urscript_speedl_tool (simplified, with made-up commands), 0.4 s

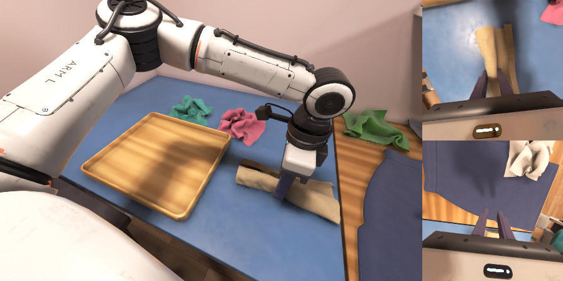R 414 286 154, 0 100 0, -42 0 -91, 27. L 172 382 244, 0 100 0, 42 0 91, 28. Base. Head 32 42. Camera 397, 0 67 74, 100 0 0

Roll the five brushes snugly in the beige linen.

right: speedl(in_tool([0.000, 0.000, 0.000, 0.00, 0.00, 0.00]), a=5)
right: rq_move(201)
left: speedl(in_tool([0.001, 0.001, -0.028, 0.00, 0.00, 0.00]), a=5)
left: rq_move(207)
set_base([0.000, 0.000, 0.000])
set_head([0.00, 0.00])
